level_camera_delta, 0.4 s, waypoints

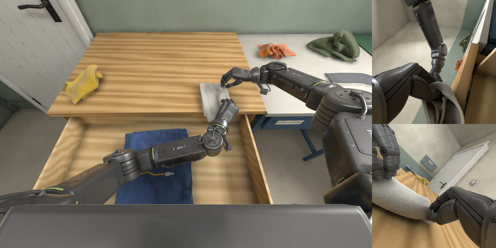R 175 460 504, -57 81 13, -79 -59 18, 3, tips 12 30 105, 18 45 106, 4 47 105, -11 38 102, -23 40 92. L 173 458 379, 12 50 86, -58 74 -34, 2, tips 13 -29 105, 17 -45 106, 2 -43 107, -11 -39 103, -23 -40 92. Base. Head 0 57. Camera 637, 0 84 54, 100 0 0

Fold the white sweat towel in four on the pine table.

R500500500500500500497t502515495i499490496m500495498r500501501l500501500 L502501501500500500512t500504499i500491499m501488499r500486500l499484501 B500500500
